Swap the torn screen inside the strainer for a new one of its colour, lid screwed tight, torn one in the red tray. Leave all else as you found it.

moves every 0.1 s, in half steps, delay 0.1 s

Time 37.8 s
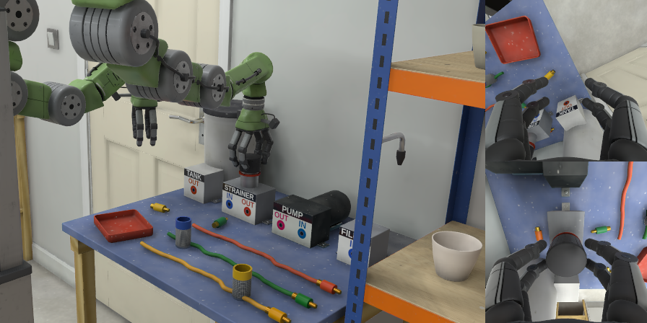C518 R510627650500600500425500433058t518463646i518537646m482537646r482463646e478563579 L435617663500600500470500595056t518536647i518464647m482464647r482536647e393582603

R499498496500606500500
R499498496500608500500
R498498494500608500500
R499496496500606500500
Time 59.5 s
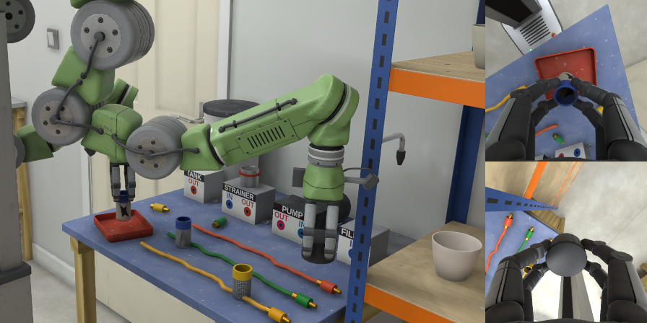C518 R539614494500600500487500401043t519471646i518530646m482529646r482472646e467577506 L428642615500600500470500595015t519514646i518484646m482482646r482517646e368602572

Ri504471490m504471489r504528490 L497514500499500498500i501512495m501514495r501487495
Ri504471490m504471489r504528490 L498520501i501512495m501514495r501486495
Ri504471490m504471489r504528490 L498524501i501511496m501514495r501486495
Ri504471490m504471489r504528490 L497522500i501511496m501514495r501486495
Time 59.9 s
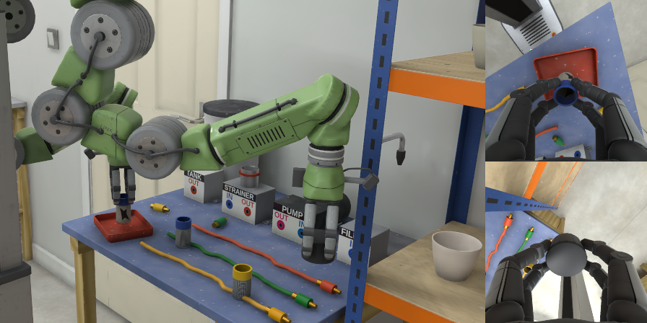C518 R539614494500600500487500401043t519471646i518530646m482529646r482472646e467577506 L428644615501600500470500595015t519514646i518484646m482482646r482517646e368603572

Ri504471490m504471489r504528490 L497516500i501511496m501514495r501486495
Ri504471490m504471489r504528490 L499510498i501511496m501514495r501486495
Ri504471490m504471489r504528490 L499506498i501511496m501514495r501486495
Ri504471490m504471489r504528490 L497504500i501511496m501514495r501486495
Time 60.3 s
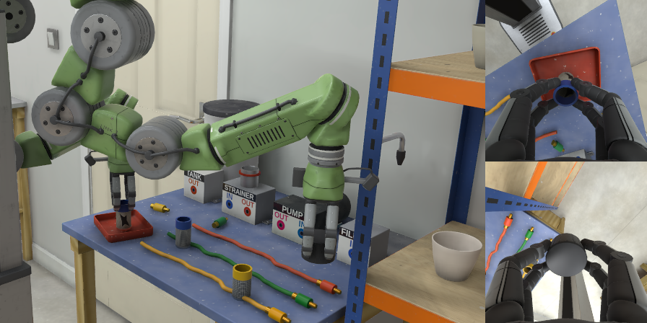C518 R539614494500600500487500401043t519471646i518530646m482529646r482472646e467577506 L428649615501600500470500595015t519514646i518484646m482482646r482517646e368604571

Ri504471490m504471489r504528490 Li501511496m501514495r501486495
Ri504471490m504471489r504528490 Li501511496m501514495r501486495
Ri504471490m504471489r504528490 Li501511496m501514495r501486495
Ri504471490m504471489r504528490 Lt499493497i501510496m501512495r501488495
Ri504471490m504471489r504528490 Lt500497499i501505498m501506498r501494498
Ri504471490m504471489r504528490 Lt500501500i500499500m500500501r500501500
Ri504471490m504471489r504528490 Lm500499500
Ri504471490m504471489r504528490 Lt500502500i500499500m500499500r500501500
